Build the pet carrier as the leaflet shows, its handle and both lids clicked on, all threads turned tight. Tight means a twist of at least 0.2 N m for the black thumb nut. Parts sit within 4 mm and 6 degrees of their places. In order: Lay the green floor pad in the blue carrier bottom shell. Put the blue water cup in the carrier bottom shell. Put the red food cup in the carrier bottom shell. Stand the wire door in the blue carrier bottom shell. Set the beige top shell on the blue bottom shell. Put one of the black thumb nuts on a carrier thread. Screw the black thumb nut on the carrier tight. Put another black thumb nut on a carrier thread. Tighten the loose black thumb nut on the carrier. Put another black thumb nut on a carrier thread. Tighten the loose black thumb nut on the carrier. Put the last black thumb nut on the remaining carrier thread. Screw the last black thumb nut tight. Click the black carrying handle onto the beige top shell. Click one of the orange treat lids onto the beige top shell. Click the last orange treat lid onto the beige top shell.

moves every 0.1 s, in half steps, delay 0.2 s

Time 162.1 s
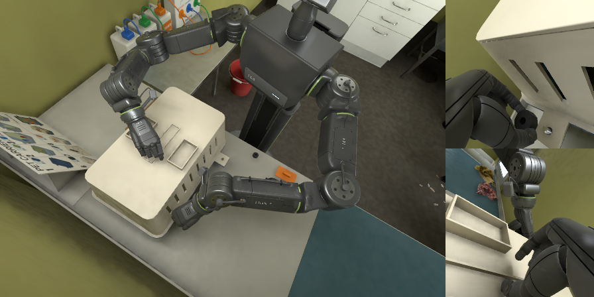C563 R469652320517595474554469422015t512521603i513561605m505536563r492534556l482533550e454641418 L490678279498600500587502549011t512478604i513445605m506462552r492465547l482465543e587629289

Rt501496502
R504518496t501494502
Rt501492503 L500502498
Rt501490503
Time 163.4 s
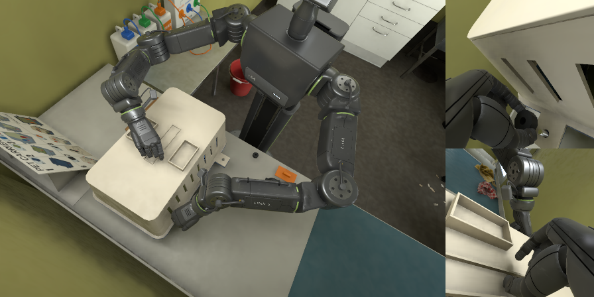C563 R469652320517595474554469422013t513523604i513561605m505536563r492534556l482533550e454641417 L490679278498600499587502549011t512478604i513445605m506462552r492465547l482465543e587630289

Rt501478501
Rt501478501
Rt501477501 L500504500
Rt501477501 L502512498500498500500
Rt501476500 L504522498
Rt502475500 L504530496
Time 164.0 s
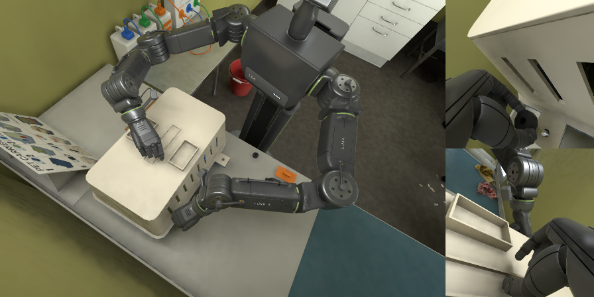C563 R469652320517595474554469422014t512522604i513561605m505536563r492534556l482533550e454641417 L490680278498600499587502549011t512478604i513445605m506462552r492465547l482465543e587630289

L504534498
Rt502474500 L502530500
L500524500
L498520502
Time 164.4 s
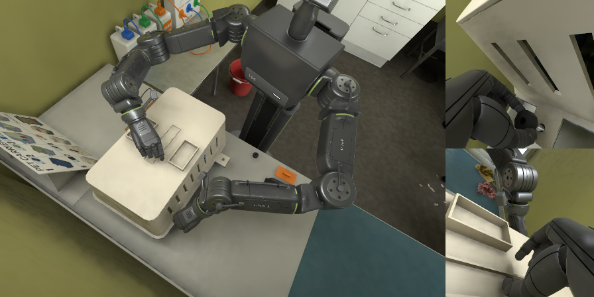C563 R469652319517595474554469422016t513521603i513561605m505536563r492534556l482533550e454641417 L491685278498600500587502550011t512478604i513445605m506462552r492465547l482465543e587633290

Rt502474500 L498516502
L498514502
L498510500
Rt502475501
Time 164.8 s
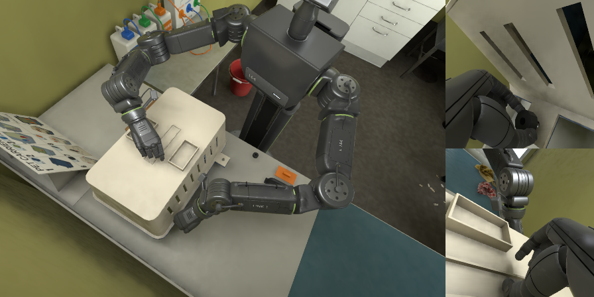C563 R469652319517595474554469422016t512520603i513561605m505536563r492534556l482533550e454641417 L491688278498600500587502550011t513478604i513445605m506462552r492465547l482465543e587635290

L500502500t500485496i502512497r499499499
Rt503476501
Rt503476500
hold
L500502500498500500500t500489497i501510497
